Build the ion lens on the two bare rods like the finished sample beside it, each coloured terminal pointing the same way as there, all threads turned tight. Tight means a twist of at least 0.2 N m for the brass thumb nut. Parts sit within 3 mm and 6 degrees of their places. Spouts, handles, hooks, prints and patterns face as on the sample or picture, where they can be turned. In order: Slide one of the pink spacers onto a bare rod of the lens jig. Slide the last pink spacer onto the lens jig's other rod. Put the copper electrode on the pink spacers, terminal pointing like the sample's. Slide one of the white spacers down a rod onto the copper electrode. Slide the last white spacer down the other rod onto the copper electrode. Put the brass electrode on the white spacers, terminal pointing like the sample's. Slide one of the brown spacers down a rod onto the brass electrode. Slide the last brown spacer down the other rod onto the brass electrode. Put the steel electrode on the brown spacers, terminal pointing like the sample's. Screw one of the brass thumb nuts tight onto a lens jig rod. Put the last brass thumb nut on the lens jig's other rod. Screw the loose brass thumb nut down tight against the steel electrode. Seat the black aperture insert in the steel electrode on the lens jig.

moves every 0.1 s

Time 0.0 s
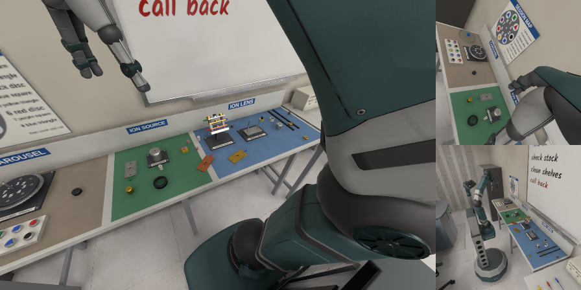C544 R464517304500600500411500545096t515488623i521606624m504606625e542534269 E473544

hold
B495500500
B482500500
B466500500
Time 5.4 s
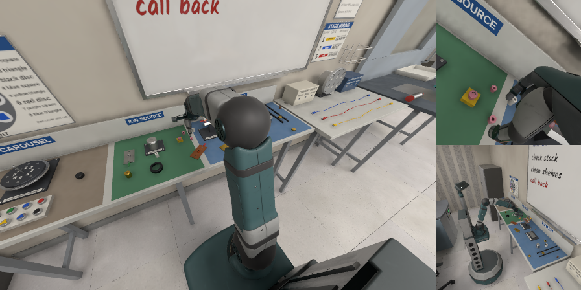C544 R460623405493600497465501594034t515513624i516580625m506543574e512539306 E473544

hold
hold
hold
R500501500t500502500i499499500
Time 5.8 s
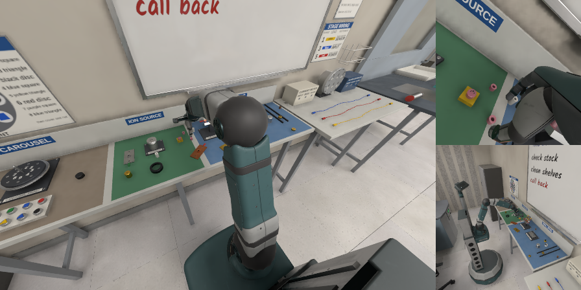C544 R460624406493600498466500594034t515513624i516580625m506543574e512540308 E473544

R500506501500501500500t500506500i499495500
R501511503
R501517504i500495500
R501521503t500504500i500495500
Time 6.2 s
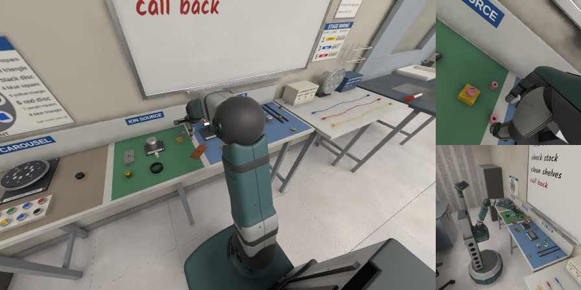C544 R460628407493600498466500594026t515518624i515576625m506543574e511541310 E473544

R501522501i500495500
R501519501t500503500i500495500
R500513500t500504500i500495500
R500508500t500504500i500495500
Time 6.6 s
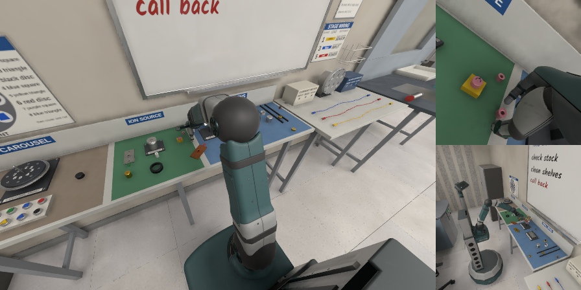C544 R460636408493600498466500594020t515522624i515570625m506543574e510542313 E473544

Rt500504500i500495500
Rt500504500i500495500
Rt500504500i500495500
Rt500504500i501494500
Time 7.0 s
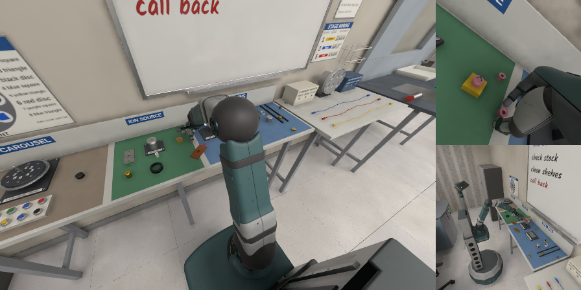C544 R460637408493600498466500594013t515527624i515565626m506543574e510542313 E473544

Rt500504500i501494500
Rt500504500i501494500
Rt499504500i500494500
Rt499504500i500494500
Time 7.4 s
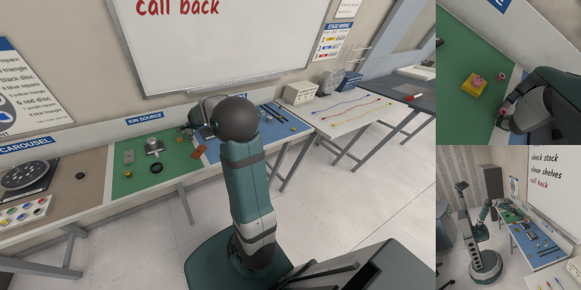C544 R460637408493600498466500594006t516531624i516560626m506543574e510542313 E473544

Rt500501500i500497499
Rt501505498i501494497m500500499
Rt502509497i502490496m500500497
Rt502511496i502490496
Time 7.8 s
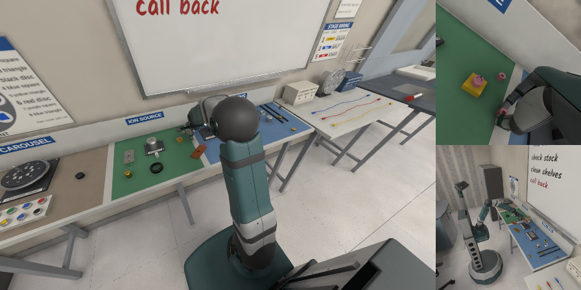C544 R460637408493600498466500594004t515531624i516557625m506544574e510542313 E473544

Rt501511497m500500497
Rm500500497
R500500500i501490497m500500497
R500495499
